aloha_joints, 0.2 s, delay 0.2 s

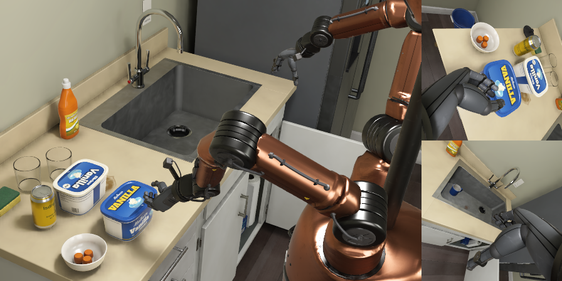R joints -37 -8 -58 120 -55 27 38, 399 -404 346, 0 -1 -100, 91 -43 0, 81, tips 13 -10 103, 18 89 104, 3 90 105, -11 90 102. L joints 13 48 15 117 24 -37 76, 580 114 170, 77 -57 -27, -21 -64 74, 16, tips 13 -24 104, 17 -55 105, 3 -50 105, -11 -47 102. Torso joints 289. Camera -24 1171 1138, 32 -77 -55, -90 -43 7
[0.223, 0.831, 0.262, 2.050, 0.419, -0.649, 1.331, 0.20, 0.013, -0.024, 0.104, 0.017, -0.055, 0.105, 0.003, -0.050, 0.105, -0.011, -0.047, 0.102, -0.649, -0.136, -1.010, 2.098, -0.966, 0.465, 0.665, 1.00, 0.013, -0.010, 0.103, 0.018, 0.089, 0.104, 0.003, 0.090, 0.105, -0.011, 0.090, 0.102, 0.289]

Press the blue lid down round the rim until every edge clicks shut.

[0.020, 0.787, 0.012, 1.929, 0.454, -0.404, 0.920, 0.08, 0.013, -0.030, 0.104, 0.017, -0.056, 0.105, 0.003, -0.042, 0.105, -0.011, -0.043, 0.102, -0.649, -0.135, -1.011, 2.098, -0.965, 0.465, 0.664, 1.00, 0.013, -0.010, 0.103, 0.018, 0.089, 0.104, 0.003, 0.090, 0.105, -0.011, 0.090, 0.102, 0.289]
